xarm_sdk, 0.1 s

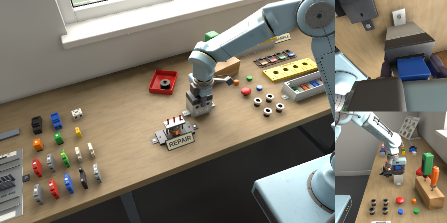R 463 280 67, 0 0 -100, 100 6 0, 57. Base. Camera -157 584 727, 68 -19 -71, -32 -95 -6
arm.set_servo_cartesian([462.7, 279.7, 67.3, -179.8, 0.1, 93.5])
arm.set_gripper_position(668)
base.move(0.0, 0.0, 0.0)

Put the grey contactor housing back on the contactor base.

arm.set_servo_cartesian([462.7, 279.7, 107.3, -180.0, 0.1, 93.5])
arm.set_gripper_position(551)
base.move(0.1, 0.0, 0.0)
